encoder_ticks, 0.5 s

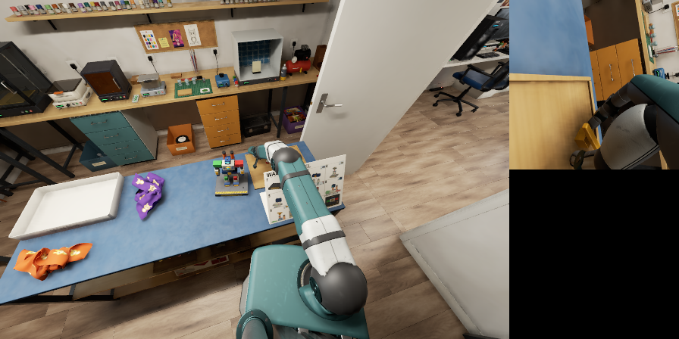R joints -21 79 58 -1 -41, 759 262 824, 35 -28 -89, 61 80 -1, 20, tips 15 23 124, 16 71 125, 6 43 74. Torso joints 743. Base. Head 7 53. Camera 13 183 1686, 59 8 -80, 13 -99 0
1805,2951,2704,2037,1586,20,15,23,124,16,71,125,6,43,74,743,0,0,2048,2132,2656

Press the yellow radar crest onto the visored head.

1805,2951,2704,2035,1586,12,15,28,124,16,66,125,6,43,73,743,0,0,2048,2133,2656
